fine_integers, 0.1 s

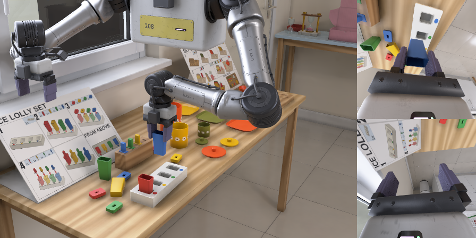R 512 -188 336, 0 0 -100, 0 100 0, 94. L 274 84 172, 0 0 -100, -1 100 0, 43. Base. Camera 1361 731 747, -82 -44 -38, -48 88 1
51203,-18793,33566,-1,31411,1,9400,27350,8441,17198,-176,31369,-23,4325,0,0,0

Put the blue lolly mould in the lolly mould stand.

51177,-18788,33563,-2,31411,-10,9400,23604,10260,14698,235,31452,-66,3122,-4,-4,1
